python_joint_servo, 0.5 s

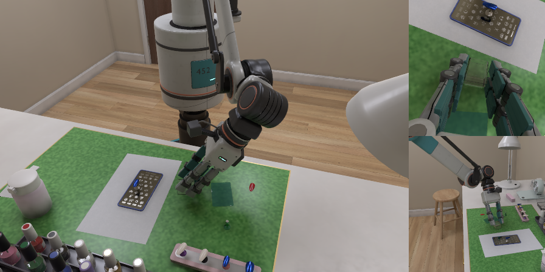R joints 15 67 135 -34 99 -77, 691 -316 39, -30 -50 -81, -86 51 0, 32. Torso joints 104. Camera 1172 -507 545, -73 35 -59, 44 90 -2
arm.servo_j([0.255, 1.176, 2.360, -0.598, 1.728, -1.343])
arm.gripper.move(0.032)
torso.move(0.104)

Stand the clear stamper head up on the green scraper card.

arm.servo_j([0.416, 0.998, 2.320, -0.024, 1.579, -1.361])
arm.gripper.move(0.026)
